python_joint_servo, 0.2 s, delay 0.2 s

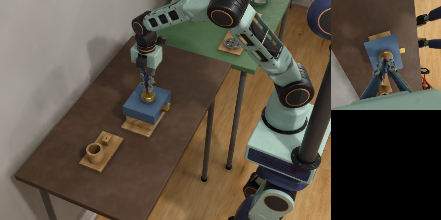R joints -31 34 -35 100 23 52 73, 527 42 164, 0 -1 -100, -100 -6 0, 5. Torso joints 436. Base. Camera -105 1085 1299, 33 -61 -72, -88 -47 0
arm.servo_j([-0.542, 0.600, -0.603, 1.753, 0.408, 0.916, 1.282])
arm.gripper.move(0.005)
torso.move(0.436)
base.move(0.000, 0.000, 0.000)

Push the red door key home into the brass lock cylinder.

arm.servo_j([-0.534, 0.617, -0.593, 1.759, 0.420, 0.894, 1.274])
arm.gripper.move(0.000)
